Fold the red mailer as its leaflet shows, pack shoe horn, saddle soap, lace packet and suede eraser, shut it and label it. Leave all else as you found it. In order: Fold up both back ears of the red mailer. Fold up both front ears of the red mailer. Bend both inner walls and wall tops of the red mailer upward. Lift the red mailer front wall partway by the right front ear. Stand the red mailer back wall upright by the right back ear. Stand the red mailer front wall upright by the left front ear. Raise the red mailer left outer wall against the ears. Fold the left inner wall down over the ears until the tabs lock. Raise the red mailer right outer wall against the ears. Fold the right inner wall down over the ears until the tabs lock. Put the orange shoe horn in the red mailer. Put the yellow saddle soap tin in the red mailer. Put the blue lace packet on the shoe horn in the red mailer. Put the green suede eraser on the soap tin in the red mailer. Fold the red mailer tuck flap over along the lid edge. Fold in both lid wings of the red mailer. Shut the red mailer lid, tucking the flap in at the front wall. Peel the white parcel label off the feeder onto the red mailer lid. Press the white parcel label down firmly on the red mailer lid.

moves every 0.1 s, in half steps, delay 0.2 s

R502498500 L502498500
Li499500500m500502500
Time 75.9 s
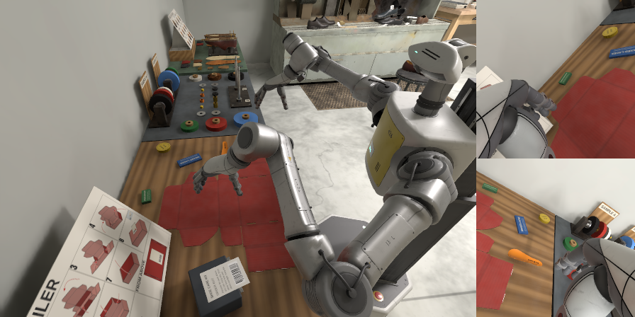C541 R533618481500600500403500523104t509490633i525612635m507613635r489613631e593592552 L483627373500600500597500478103t509510633i525388635m506387635r489387631e545619298

Li497500500m499521498r499511501
Li494500500m498547484r499545493
Li493500500m500557458r500563468
Lm501540455r501552444
Lm502516469r502523451
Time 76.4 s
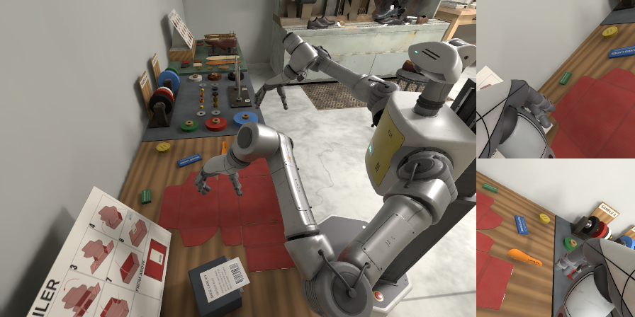C541 R533618481500600500403500523104t509490633i525612635m507613635r489613631e593592552 L483627373500600500597500478087t509510633i520388635m505426625r487420629e545619298

Lm501504488
Lm500501493r500499492
Lm500500495
Ri499500500m500498500
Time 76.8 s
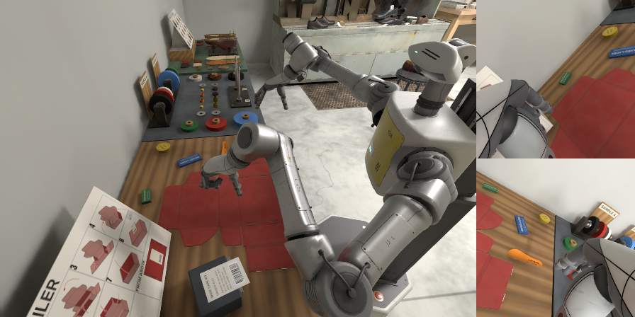C541 R533618481500600500403500523104t509490633i525612635m507613635r489613631e593592552 L483627373500600500597500478072t509510633i517389635m507453585r489457573e545619298

Ri497500500m499479498r500489501
Ri494500500m498453484r499455493
Ri493500499m500443458r499437468
Rm501460455r500449443
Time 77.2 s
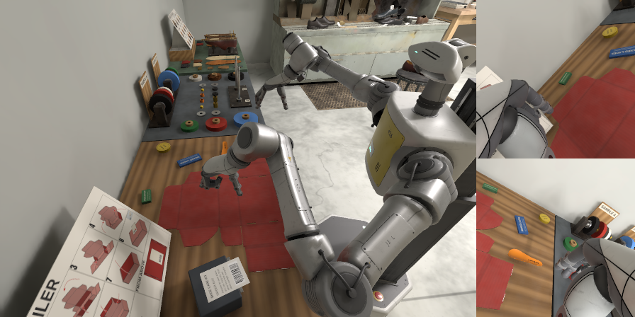C541 R533618481500600500403500523099t509490633i523612635m506598634r489605632e593592552 L483627373500600500597500478072t509510633i517389635m507453581r489456571e545619298

Rm502484469r500478451
Rm501496488r501496478
Rm500499493r501500493
Rm500500495r501500497
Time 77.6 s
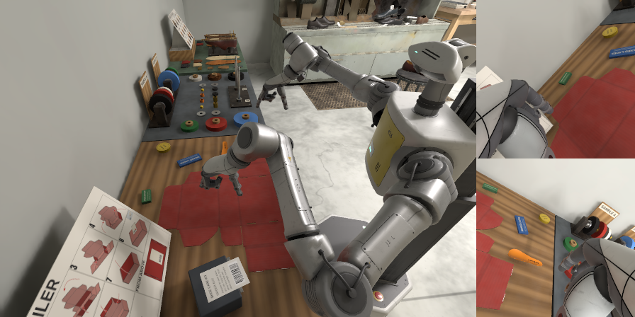C541 R533618481500600500403500523074t509490633i517612634m506547586r488543575e593592552 L483627373500600500597500478072t509510633i517389635m507453581r489456571e545619298

hold
L502496500
R502492500e498496500 L502490500e498494502
R502482500e498486500 L502482500e498484502
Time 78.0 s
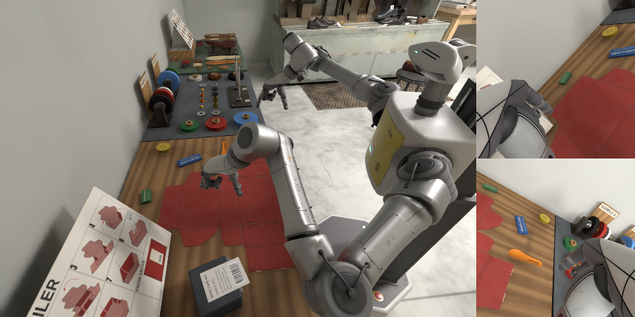C541 R533618481500600500403500523073t509490633i517612634m507547581r489543572e593592552 L483627373500600500597500478072t509510633i517389635m507453581r489456571e545619298

R504472500e498474500 L504472500e498476502
R504464500e500468500 L504464500e498468504
R502456500e498462498 L502454500e496462504
R502450500e496460498 L502450500e496460506
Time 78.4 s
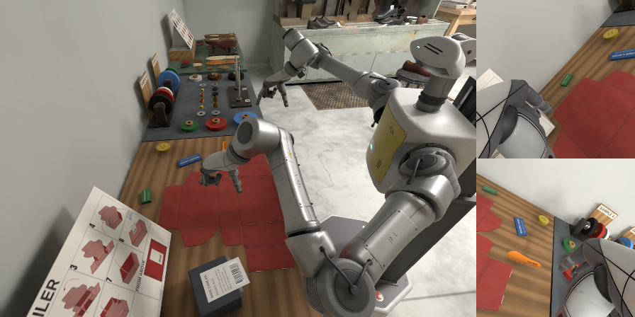C541 R533614481500600500403500523073t509490633i517612634m507547581r489543572e593588552 L483623373500600500597500478072t509510633i517389635m507453581r489456571e545616298

R502448500e498458498 L502448500e498456506
R502454500e498458500 L504454500e498458504
R502456500e498458500 L504454500e498458502
R502456500e498460500 L502456500e498458502
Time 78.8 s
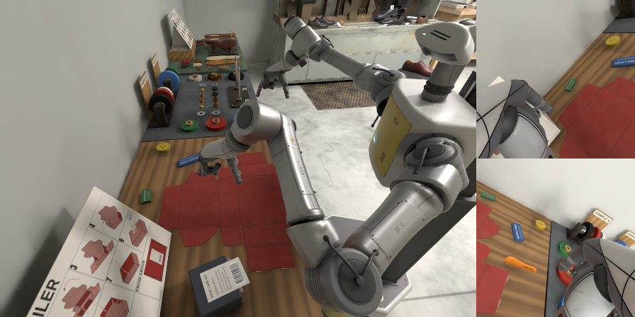C541 R533604481500600500403500522073t509490633i517612634m507547581r489543572e593579551 L483613373500600500597500478072t509510633i517389635m507453581r489456571e545607298

R502454500e498460500 L502454500e498458504
R504454500e498458500 L502454500e498458504
R504454500e500456500 L502452500e498456504
R504456500e500460500 L502456500e498458502
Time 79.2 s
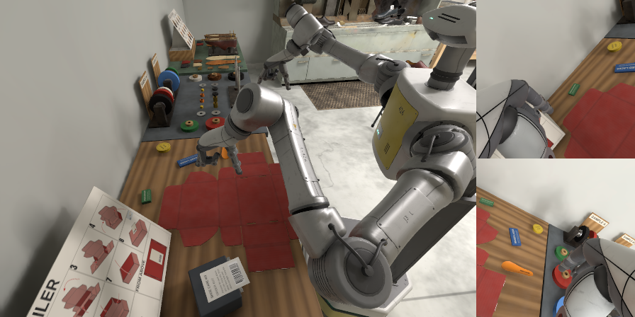C541 R533595481500600500403500523073t509490633i517612634m507547581r489543572e593570551 L483604373500600500597500478072t509510633i517389635m507453581r489456571e545597298

R502462500e498466500 L504462500e498466502
R502462500e498466500 L502464500e498466504
R502458500e498462500 L502458500e498462504
R502454500e498460500 L502452500e498456504
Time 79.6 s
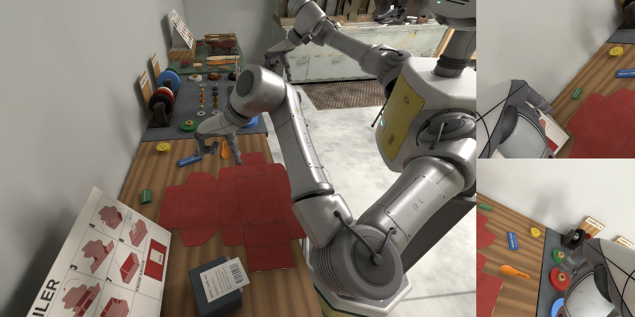C541 R533586481500600500403500523073t509490633i517612634m507547581r489543572e593561551 L483595373500600500597500478072t509510633i517389635m507453581r489456571e545588298

R502452500e498458500 L504450500e498456504
R504454500e498458500 L504452500e498456504
R504454500e498458500 L504454500e498456504
R502452500e498456500 L502452500e498456504
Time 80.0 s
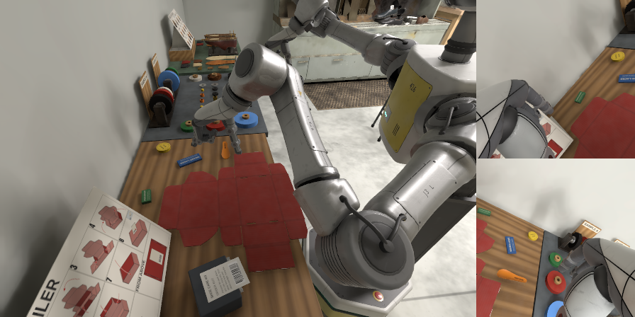C541 R533577481500600500403500523073t509490633i517612634m507547581r489543572e593552551 L483586373500600500597500478072t509510633i517389635m507453581r489456571e545579298

R502452500e498454500 L502452500e498454504
R502452500e498456500 L502452500e498454504
R504452500e498456500 L504452500e498454504
R504452500e498456500 L504450500e498456504
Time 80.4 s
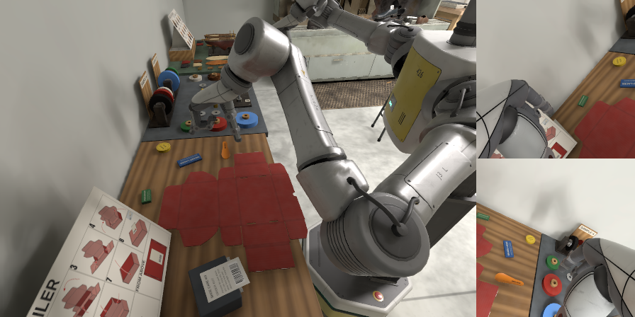C541 R533567481500600500403500523073t509490633i517612634m507547581r489543572e593542551 L483576373501600500597500478072t509510633i517389635m507453581r489456571e545570298

R504452500e498456500 L502450500e498456504
R502456500e498458500 L502456500e498456504
R502464500e500462500 L502464502e500460502
R502474500e500472500 L504472500e500472502
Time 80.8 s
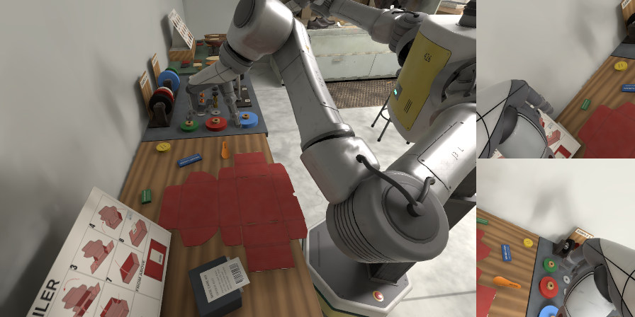C541 R533557481500600500403500523073t509490633i517612634m507547581r489543572e593533551 L483566373500600500597500478072t509510633i517389635m507453581r489456571e545560298

R502482500e498484500 L504482500e498484504
L502490500
hold
R504496500
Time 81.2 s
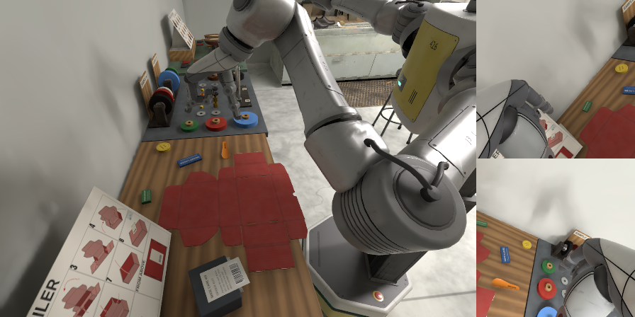C541 R533553481500600500403500523073t509490633i517612634m507547581r489543572e593526552 L483561373501600500597499478072t509510633i517389635m507453581r489456571e545553297

hold
R504496500
hold
hold
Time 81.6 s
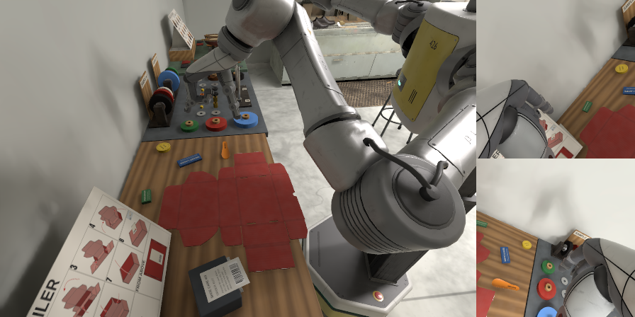C541 R533552481500600500403500523073t509490633i517612634m507547581r489543572e593526552 L483561373501600500597500478072t509510633i517389635m507453581r489456571e545553297

B501494508
B504483523
B508469542
B511459555
B513454563
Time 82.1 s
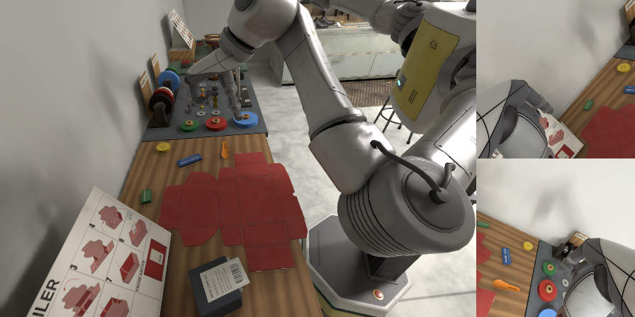C541 R531552480500600500402500520073t509490633i517612634m507547581r489543572e589526553 L484561370500600500598500480072t509510633i517389635m507453581r489456571e548553297

B513454563
B512459555
B508470541
B504484523
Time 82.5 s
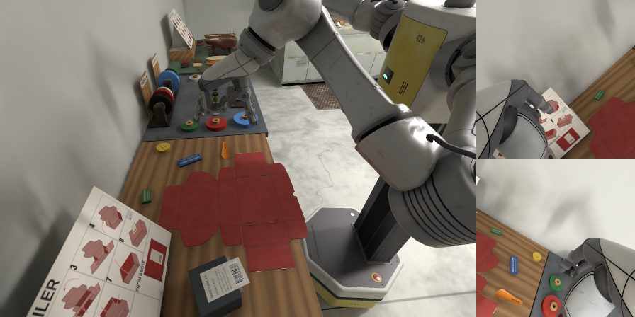C541 R519553478500600500400500503074t509490633i517612634m507547581r489543572e564526558 L492561362500600500600500497072t509510633i517389635m507453581r489456571e568553300

hold
L508498492
hold
hold
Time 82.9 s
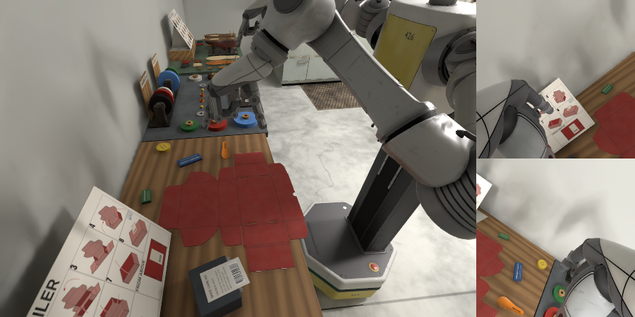C541 R514553476500600500400500495074t509490633i517612634m507547581r489543572e552526559 L496561358500600500600500505072t509510633i517389635m507453581r489456571e577553302

hold
hold
hold
hold
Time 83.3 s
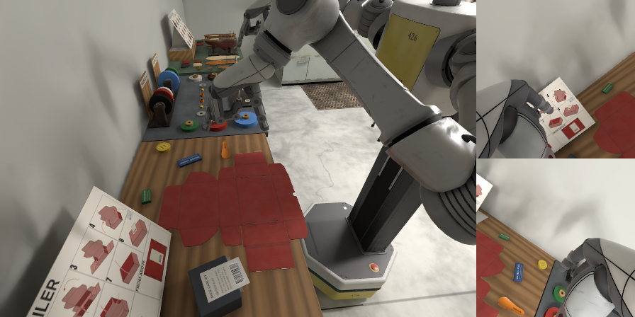C541 R514552475500600500400500495074t509490633i517612634m507547581r489543572e552526559 L496561357500600500600500505072t509510633i517389635m507453581r489456571e577553302

hold
hold
hold
hold
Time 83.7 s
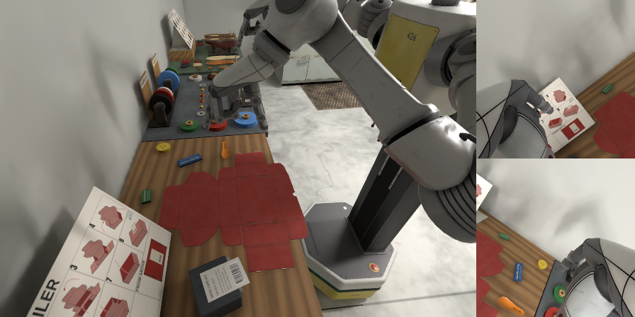C541 R514552475500600500400500495074t509490633i517612634m507547581r489543572e553526559 L496561357500600500600500505072t509510633i517389635m507453581r489456571e576553302

R504500500
R506506494498496496500
R513516487495492490500
R519528479491488484500e496522500
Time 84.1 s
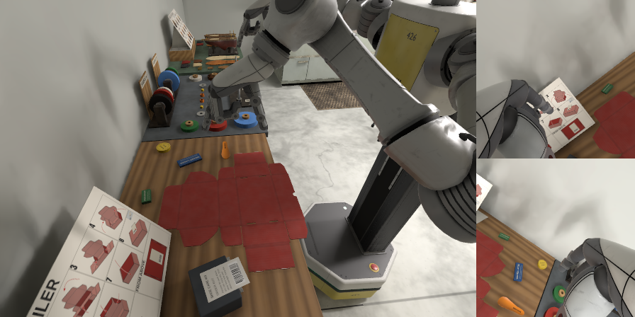C541 R514553475500600500400500495074t509490633i517612634m507547581r489543572e552526559 L496561357500600500600500505072t509510633i517389635m507453581r489456571e576553302

R526536469487484477500e494526498
R532542460483480471500e490538495
R541546452478478465500e490548495
R547546444470476460500e494556500
